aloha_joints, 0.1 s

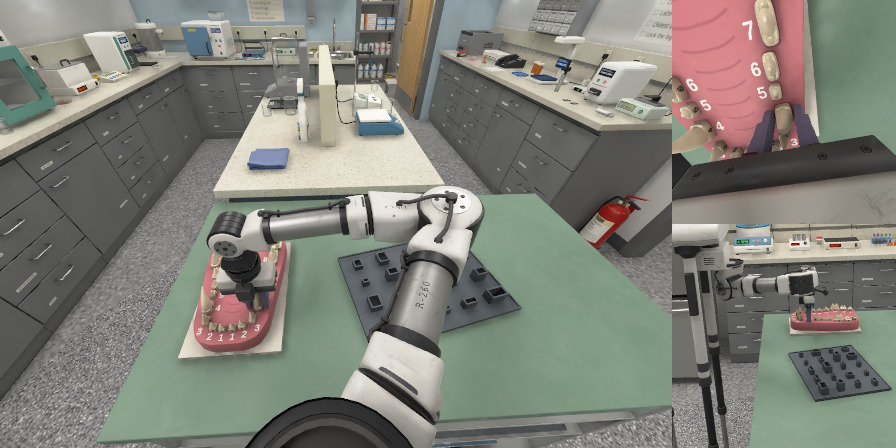R joints 39 99 -94 127 95 -82 87, 586 158 69, -1 -1 -100, 2 -100 1, 28. Torso joints 669. Base. Head -3 42. Camera 253 -5 608, 74 -5 -67, -6 -100 0
[0.674, 1.729, -1.642, 2.224, 1.660, -1.427, 1.520, 0.25, 0.669, 0.000, 0.000, 0.000, -0.061, 0.733]

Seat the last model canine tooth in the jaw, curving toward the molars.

[0.676, 1.734, -1.631, 2.224, 1.670, -1.432, 1.519, 0.25, 0.669, 0.000, 0.000, 0.000, -0.060, 0.733]
